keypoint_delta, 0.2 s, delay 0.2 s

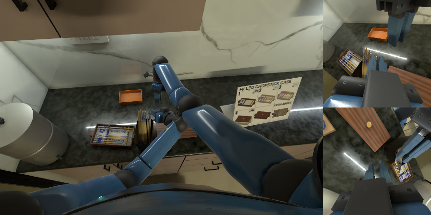R -20 717 514, -6 95 -30, -38 -30 -88, 20. L -41 718 429, -54 57 62, 84 42 35, 10. Base. Head -6 57. Camera 1745, 0 84 54, 100 0 0

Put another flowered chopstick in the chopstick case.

R500500500 L495510501499499500499499500 B500500500
